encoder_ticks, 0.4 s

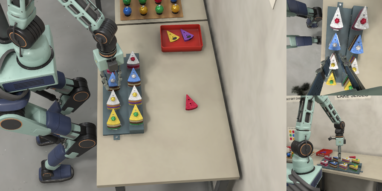R joints 37 7 3 131 -1 42 45, 311 -192 96, 0 -1 -100, 98 20 0, 33. Torso joints 223. Base. Camera 248 -1153 1365, 11 56 -82, 98 -21 -2
2471,2126,2084,3534,2039,2528,2563,33,223,0,0,2048

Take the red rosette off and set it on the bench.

2357,2082,2154,3587,2038,2522,2748,33,223,0,0,2048
